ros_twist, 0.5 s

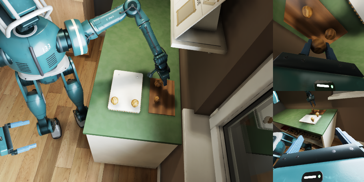R 425 -118 237, -7 95 -32, 100 8 2, 110. L 318 651 116, 16 24 -96, -99 8 -14, 44. Base. Camera 862 98 1165, -43 30 -85, 41 91 11

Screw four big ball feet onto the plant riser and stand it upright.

right_twist: {linear: {x: 0.000, y: 0.000, z: 0.000}, angular: {x: 0.00, y: 0.00, z: 0.00}}
right_gripper: {position: 0.110}
left_twist: {linear: {x: -0.105, y: -0.079, z: 0.000}, angular: {x: -0.11, y: -0.13, z: 0.68}}
left_gripper: {position: 0.033}
cmd_vel: {linear: {x: 0.000, y: 0.000}, angular: {z: 0.000}}
